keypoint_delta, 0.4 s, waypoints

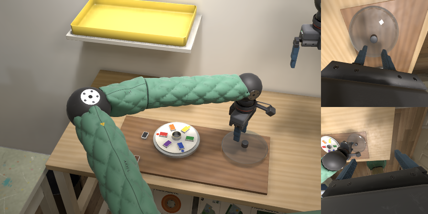R 438 710 966, 0 100 0, 100 0 -7, 110. L 251 1001 964, -1 100 0, -56 0 -83, 41. Camera 1096, -2 67 74, 100 2 0

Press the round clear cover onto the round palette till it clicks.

R500500500501500500501500500 L522508496501500500501500500
